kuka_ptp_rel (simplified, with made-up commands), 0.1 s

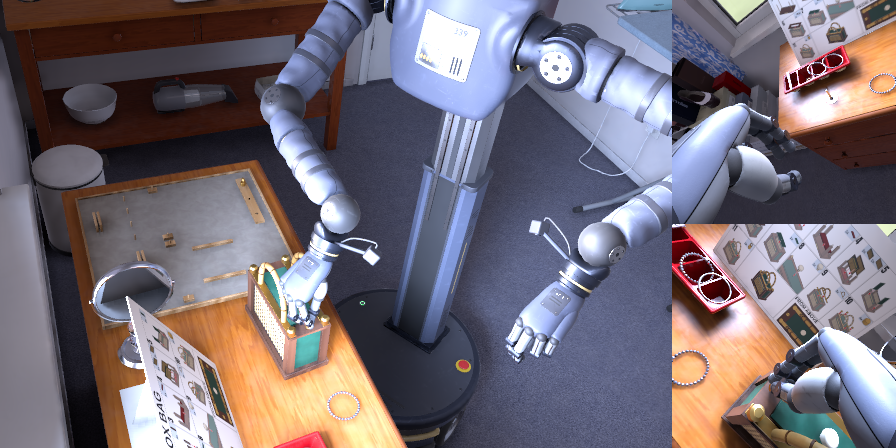R joints 52 6 -78 72 20 -72 81, 577 48 157, -6 10 -99, 99 -15 -7, 0, tips 18 45 124, 25 53 126, 6 51 125, -10 43 56, -22 42 51. L joints 0 88 -23 112 63 -34 24, 461 421 272, 0 0 -100, -98 17 0, 21, tips 15 -29 125, 24 -65 125, 6 -65 125, -10 -40 66, -21 -39 59. Torso joints 899. Base. Camera 1312 550 1202, -63 -40 -67, -60 79 9

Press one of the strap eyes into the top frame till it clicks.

R: PTP_REL {A1 -0.06, A2 -0.13, A3 -0.03, A4 -0.30, A5 -0.06, A6 0.18, A7 -0.02}
R: SET_little({little_x 0.5, little_y -0.7, little_z 1.0})
L: PTP_REL {A1 0.04, A2 -0.09, A3 0.01, A4 -0.07, A5 0.06, A6 -0.06, A7 -0.13}
L: GRIP(21.2)
